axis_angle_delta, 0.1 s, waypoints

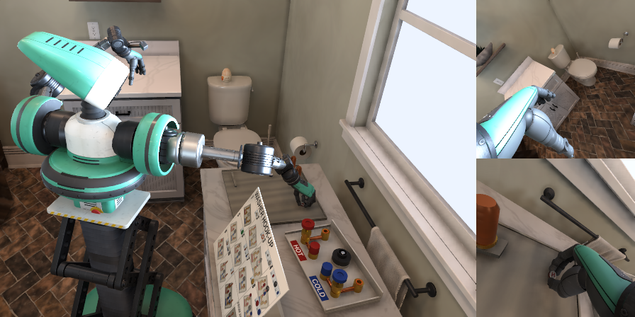R 369 -677 826, -1 0 -100, 16 -99 0, 10, tips 15 34 124, 24 60 125, 6 59 125, -10 40 62, -21 39 57. L 490 83 1237, 0 0 -100, -100 0 0, 96, tips 15 12 123, 21 -106 124, 4 -106 125, -13 -107 122, -28 -104 102. Base. Camera -918 -646 1884, 81 16 -56, 22 -97 4

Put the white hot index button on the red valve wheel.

right rotation: -0.42 -0.55 -0.72 0.3; gripper: 0.0; thumb: 0.1 0.9 -0.3; index: -0.1 -0.5 -0.2; middle: 0.0 -0.5 -0.2; ring: 0.0 0.0 -0.4; little: 0.0 0.1 -0.3
left position: 0.0 0.1 0.1; rotation: 0.48 -0.80 -0.35 0.1
base: 0.0 0.0 0.0
